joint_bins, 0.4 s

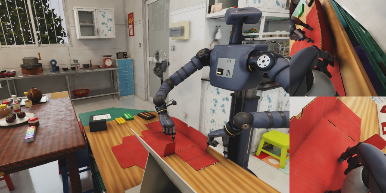R joints 47 26 -65 82 78 -59 -47, 507 -31 757, 1 -1 -100, 5 100 -1, 43, tips 16 8 125, 14 89 125, 6 44 73, -10 41 64, -22 39 58. L joints 11 58 -34 113 77 -55 -61, 405 229 769, 20 4 -98, -8 100 2, 71, tips 15 12 123, 15 -104 124, 6 -43 74, -10 -40 66, -21 -39 60. Torso joints 679. Base. Camera 1054 768 1299, -42 -86 -29, -89 45 -3

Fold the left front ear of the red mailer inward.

128 128 128 128 128 128 128 136 128 128 128 128 128 128 128 128 128 128 128 128 128 128 128 169 90 112 110 112 97 151 188 128 128 128 128 128 128 128 128 128 128 128 128 128 128 128 128 128 128 128
